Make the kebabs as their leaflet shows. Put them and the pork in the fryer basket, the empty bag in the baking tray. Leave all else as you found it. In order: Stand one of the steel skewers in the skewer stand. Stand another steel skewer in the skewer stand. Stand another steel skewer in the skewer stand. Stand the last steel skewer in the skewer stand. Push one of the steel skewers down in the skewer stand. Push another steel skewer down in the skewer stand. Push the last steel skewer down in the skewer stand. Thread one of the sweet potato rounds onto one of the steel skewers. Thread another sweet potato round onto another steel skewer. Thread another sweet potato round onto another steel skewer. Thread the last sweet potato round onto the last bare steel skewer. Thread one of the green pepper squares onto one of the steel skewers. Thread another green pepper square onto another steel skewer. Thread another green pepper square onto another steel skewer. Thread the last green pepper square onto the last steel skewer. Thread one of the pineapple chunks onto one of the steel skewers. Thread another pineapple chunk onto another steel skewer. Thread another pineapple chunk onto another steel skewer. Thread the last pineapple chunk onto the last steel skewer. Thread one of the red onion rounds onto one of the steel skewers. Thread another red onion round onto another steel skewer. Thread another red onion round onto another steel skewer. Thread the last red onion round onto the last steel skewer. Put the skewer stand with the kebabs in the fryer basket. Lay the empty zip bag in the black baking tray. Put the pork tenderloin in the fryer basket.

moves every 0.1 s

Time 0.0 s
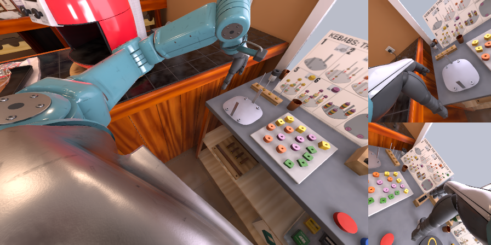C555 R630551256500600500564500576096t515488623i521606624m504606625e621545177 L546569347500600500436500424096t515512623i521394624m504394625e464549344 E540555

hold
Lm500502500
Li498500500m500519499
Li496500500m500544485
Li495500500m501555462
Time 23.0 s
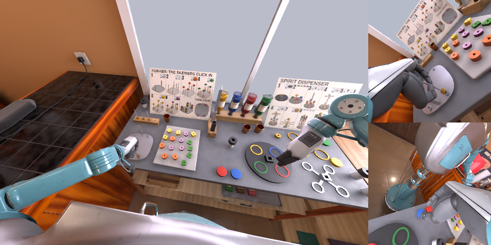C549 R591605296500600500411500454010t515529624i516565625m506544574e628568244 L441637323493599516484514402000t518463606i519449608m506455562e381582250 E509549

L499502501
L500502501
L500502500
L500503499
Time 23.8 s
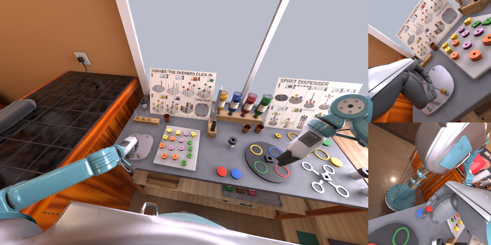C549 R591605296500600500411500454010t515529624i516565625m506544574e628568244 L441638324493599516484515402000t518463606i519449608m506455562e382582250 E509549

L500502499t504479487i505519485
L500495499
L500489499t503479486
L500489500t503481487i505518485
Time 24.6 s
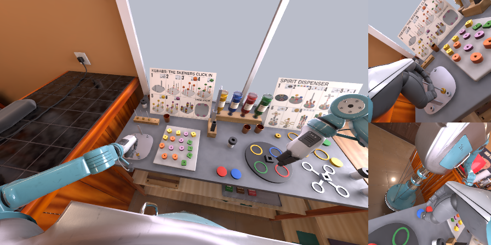C549 R591605296500600500411500454010t515529624i516565625m506544574e628568244 L441634323493599516484514402000t518463606i519449608m506454561e381581250 E509549

Li502510493m500500501
hold
hold
hold
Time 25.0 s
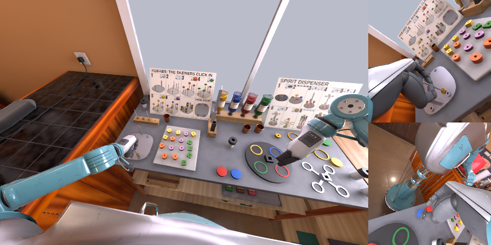C549 R591605296500600500411500454010t515529624i516565625m506544574e628568244 L441634323493599516484514402000t518463606i520449608m506454562e381581250 E509549

L501504499
L501507498500500501500
L500507499
L499505501
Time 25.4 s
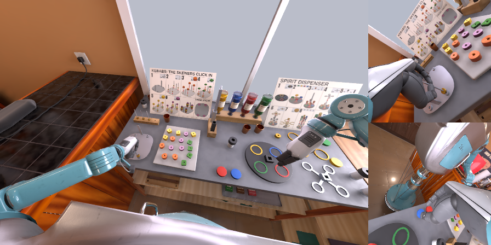C549 R591605296500600500411500454010t515529624i516565625m506544574e628568244 L442637323492598516484514402000t518463606i520449608m506454562e381582250 E509549

L499504501
L500503502
L500502501
L499501501
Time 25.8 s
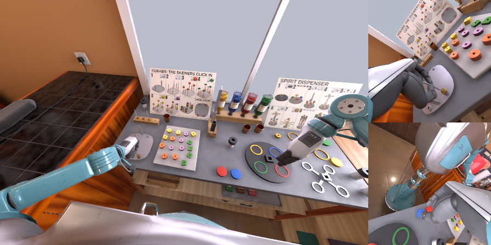C549 R591605296500600500411500454010t515529624i516565625m506544574e628568244 L441638324493599516484514402000t518463606i520449608m506454562e382583250 E509549

L499502500
L500503500
Lt502489494i502510492
Lt501490495i501509493
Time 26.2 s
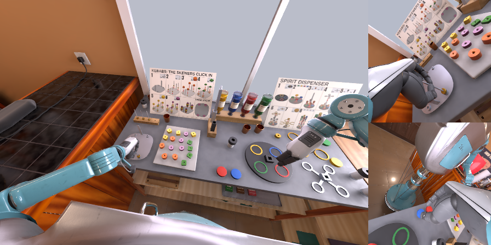C549 R591605296500600500411500454010t515529624i516565625m506544574e628568244 L441639324493599515484514402000t518463606i519449608m506454562e382583249 E509549

hold
Lt502488493i503512491
Lt501492496i501508495
L500500499t500497499i500503499
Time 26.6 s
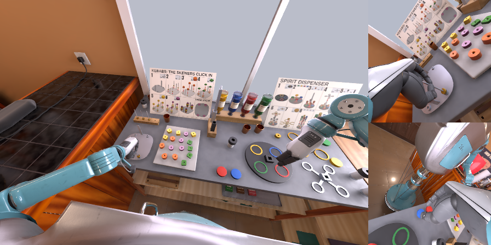C549 R591605296500600500411500454010t515529624i516565625m506544574e628568244 L441639324493599516484514402000t518463606i519449608m506454562e382583249 E509549

L500501499t500501500i501500500
Li501499500
L500499500t500502500i500498500
L500487500t500503500i500497500
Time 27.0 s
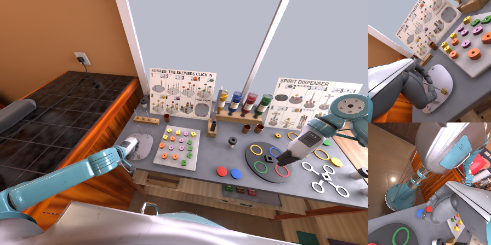C549 R591605296500600500411500454010t515529624i516565625m506544574e628568244 L441638323493599515484514402000t518465606i520447609m506454562e382583249 E509549

L500475500t500506500i499492500m500501502e493488509
L500472501t500506501i499491499m500502506e492485511
L499475505t500503500m500502507e494488510
L497481512499500500500t500499500i499497500m500501507
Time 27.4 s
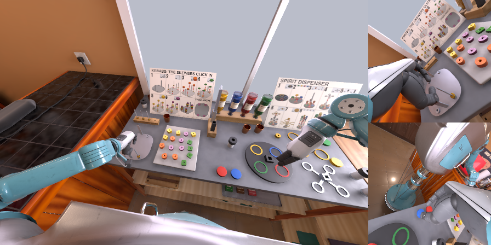C549 R591604296500600500411500454010t515529624i516565625m506544574e628568244 L441627325493599516484514402007t518470607i519438608m506457568e379577253 E509549

L495488520i499499500m500500506
L491495532499500499500t500499500
L489500542m500500503
L487501550499500499500
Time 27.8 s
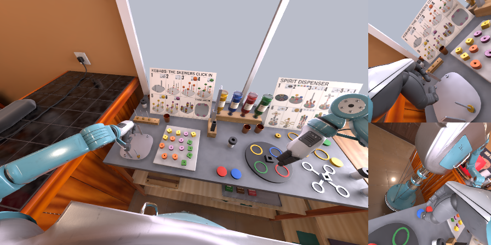C549 R591604296500600500411500454010t515529624i516565625m506544574e628568244 L437625339493599514485513402006t518468607i518438608m506457574e381577259 E509549

L487501553499500499500
L486500554499500498500
L486501553
L485501553499500499500
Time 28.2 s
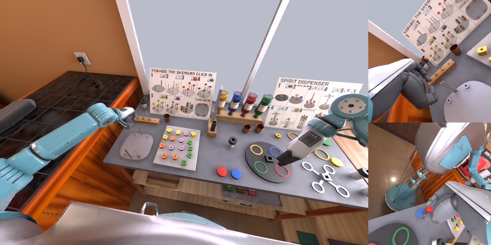C549 R591604296500600500411500454010t515529624i516565625m506544574e628568244 L431625362495599512485511402006t518468607i518438608m506457574e387580271 E509549

L486502553499501499500
L486501554
L486501552500500499500
L489501543
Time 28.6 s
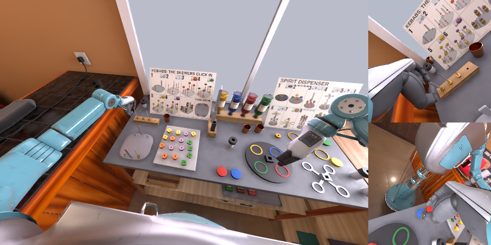C549 R591604296500600500411500454010t515529624i516565625m506544574e628568244 L425626384498599510485509402006t518468607i518438608m506457574e398579285 E509549

L492501531500500500500
L495501517
hold
hold
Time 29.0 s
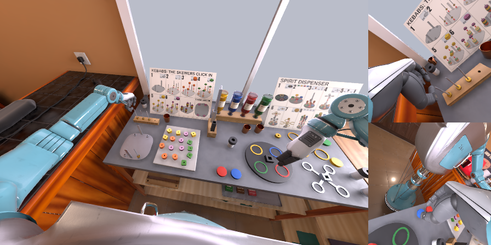C549 R591604296500600500411500454010t515529624i516565625m506544574e628568244 L424626391498600510484509402006t518468607i518438608m506457574e404577292 E509549

hold
hold
hold
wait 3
L500512501
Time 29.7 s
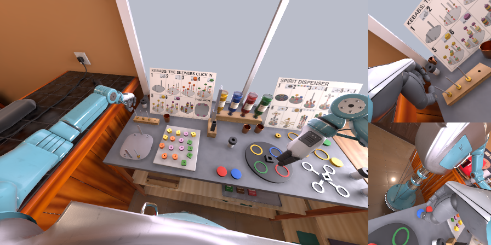C549 R591604296500600500411500454010t515529624i516565625m506544574e628568244 L424626391497599510484510402006t518468607i518438608m506457574e404578292 E509549

L500523501499500500500
L500528500
L500524500
L500515500
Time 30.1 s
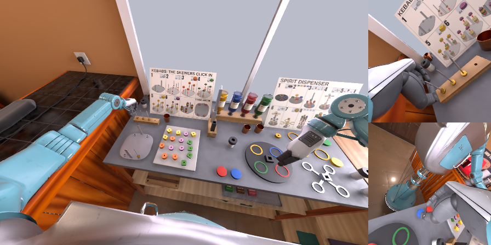C549 R591604296500600500411500454010t515529624i516565625m506544574e628568244 L424637391497600509484508402006t518468607i518438608m506457574e408580292 E509549

hold
hold
hold
L500500500
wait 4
Lt500495500i501505500
hold
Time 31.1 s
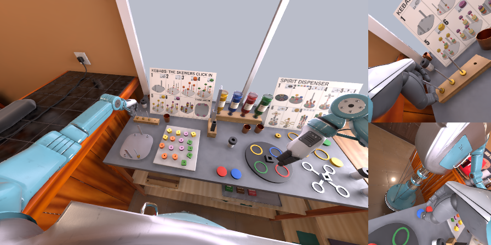C549 R591604296500600500411500454010t515529624i516565625m506544574e628568244 L424637391497600509484509402005t518468607i518438608m506457574e408581293 E509549

Li501505500
Li500505500
Li500505500
Lt499499500i500505500
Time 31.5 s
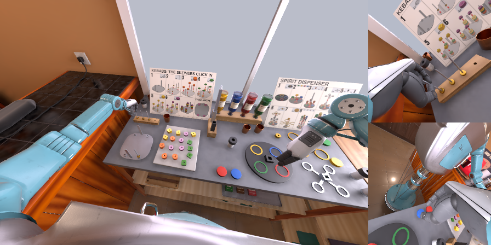C549 R591604296500600500411500454010t515529624i516565625m506544574e628568244 L424637391497600509484509402000t518463607i519445608m507457574e408581293 E509549

Lt500498500i501504500
Lt500501499i500501499
Lt501493495i502507495m500500498
Lt502485490i503514489m500500497
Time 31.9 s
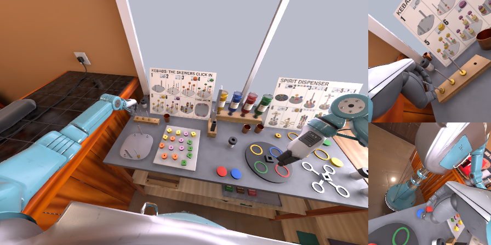C549 R591604296500600500411500454010t515529624i516565625m506544574e628568244 L424637391497600509484509402000t518463606i520448608m507457574e408581293 E509549

Lt503480486i504518485m500500497
Li503518486m500500497
L500495500t502483490i503516489m500500497
L500485500t502487493i503513492m500500497
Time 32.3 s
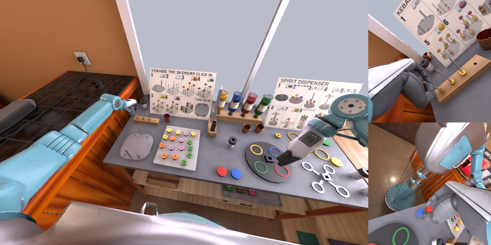C549 R591604296500600500411500454010t515529624i516565625m506544574e628568244 L424637391497600509484509402000t518462606i519448608m507457570e408580293 E509549

L500480498t502491495i502509494m500500497
L500481495m500500497
L499488488m500500497
L499495480
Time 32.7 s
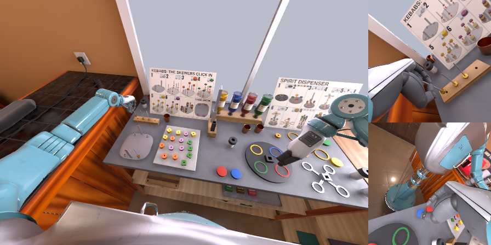C549 R591604296500600500411500454010t515529624i516565625m506544574e628568244 L424630388497600509484509402000t518462606i519448608m507457566e403579290 E509549

L499499469m500500497e474501475
L499501458t502488493i503511492m500499498
L499503451t502486492i503513491
L499503448t502484490i503515489m500499499
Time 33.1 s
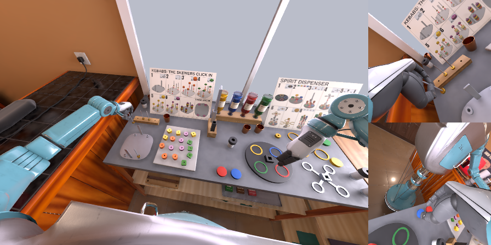C549 R591604296500600500411500454010t515529624i516565625m506544574e628568244 L423630372497599510484509402000t518462606i519448608m507456563e391580277 E509549

L499502448t503482489i504517487
L498502448t503480487i504518485
L498503448500499499500t503479486i504519484
L498503448
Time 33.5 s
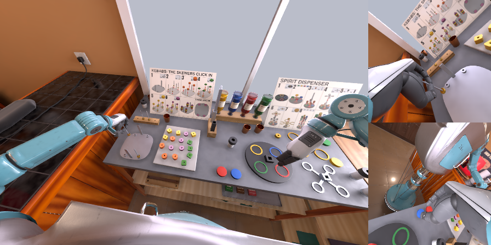C549 R591604296500600500411500454010t515529624i516565625m506544574e628568244 L423631350497599510485510402000t518462606i519448608m507455563e379574261 E509549

L499503450499500500500
L499504456
L499506464
L500509471e492482490
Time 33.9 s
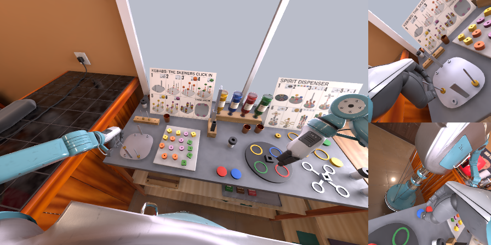C549 R591604296500600500411500454010t515529624i516565625m506544574e628568244 L422632331497599510485509402000t518462606i519448608m507455563e372563252 E509549

L500508480t503483489i504517487
Lt502487492i503513490m500499498
Lt501491495i502510493
Lm500500499
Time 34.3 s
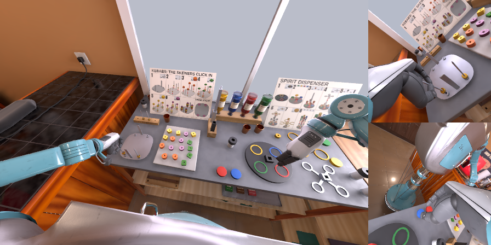C549 R591605296500600500411500454010t515529624i516565625m506544574e628568244 L422634326497600510485509402000t518462606i519448608m507454561e371561250 E509549

L500501500m500500501
hold
hold
hold
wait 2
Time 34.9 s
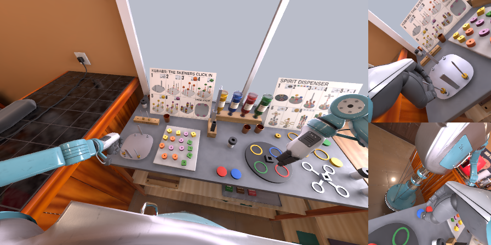C549 R591605296500600500411500454010t515529624i516565625m506544574e628568244 L422635326497600509485509402000t518462606i519448608m507454562e371561250 E509549

L500501499501500501500
L500503499502500502500
L500504499503500503500
L500504499502500503500
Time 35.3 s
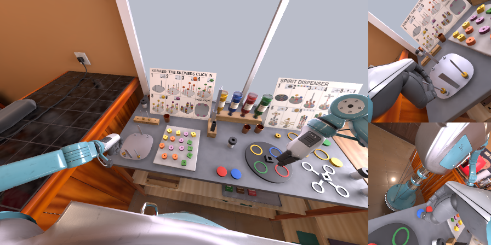C549 R591605296500600500411500454010t515529624i516565625m506544574e628568244 L422636326494599512485511402000t518462606i519448608m507454562e372563249 E509549

L500504500
L499504501
L499504502501500500500
hold
